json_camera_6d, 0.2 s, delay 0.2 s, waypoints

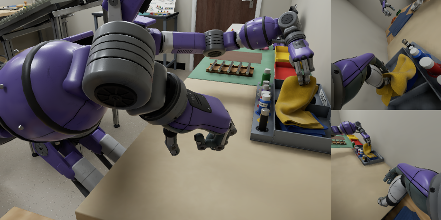R 48 57 448, -1 68 73, 96 -20 20, 51, tips 15 14 124, 24 80 125, 6 80 125, -10 41 66. L 464 -99 911, 27 95 16, 23 -23 95, 0, tips 16 -42 123, 23 -59 124, 5 -55 125, -10 -43 56. Base. Camera 455, 0 -89 -45
{"right": {"position": [0.048, 0.057, 0.448], "rotation": [-0.277, -0.707, 0.650, 0.961, -0.195, 0.197], "gripper": 0.051, "thumb": [0.015, 0.014, 0.124], "index": [0.024, 0.080, 0.125], "middle": [0.006, 0.080, 0.125], "ring": [-0.010, 0.041, 0.066]}, "left": {"position": [0.464, -0.099, 0.911], "rotation": [-0.934, 0.218, 0.282, 0.231, -0.229, 0.945], "gripper": 0.000, "thumb": [0.016, -0.042, 0.123], "index": [0.023, -0.059, 0.124], "middle": [0.005, -0.055, 0.125], "ring": [-0.010, -0.043, 0.056]}, "base": [0.000, 0.000, 0.000]}

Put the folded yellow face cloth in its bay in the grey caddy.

{"right": {"position": [0.048, 0.058, 0.448], "rotation": [-0.285, -0.706, 0.648, 0.958, -0.199, 0.205], "gripper": 0.051, "thumb": [0.015, 0.014, 0.124], "index": [0.024, 0.080, 0.125], "middle": [0.006, 0.080, 0.125], "ring": [-0.010, 0.040, 0.066]}, "left": {"position": [0.468, -0.094, 0.922], "rotation": [-0.933, 0.214, 0.290, 0.239, -0.235, 0.942], "gripper": 0.001, "thumb": [0.019, -0.064, 0.112], "index": [0.022, -0.049, 0.120], "middle": [0.006, -0.042, 0.118], "ring": [-0.010, -0.042, 0.056]}, "base": [0.000, 0.000, 0.000]}
